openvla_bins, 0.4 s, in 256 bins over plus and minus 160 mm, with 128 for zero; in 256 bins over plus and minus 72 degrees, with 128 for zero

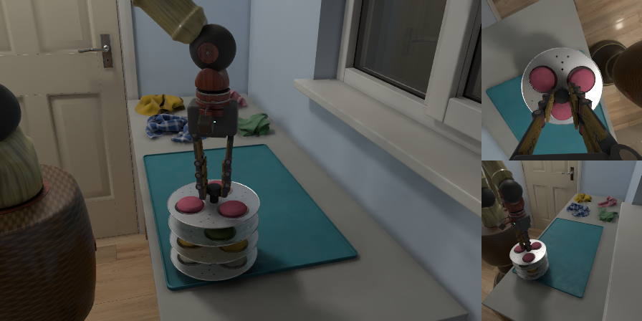R -54 53 862, -2 90 43, -100 -4 5, 30. Base. Camera 617, 3 -90 -43

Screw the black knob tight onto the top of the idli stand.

128 128 128 127 201 163 49 128 128 128
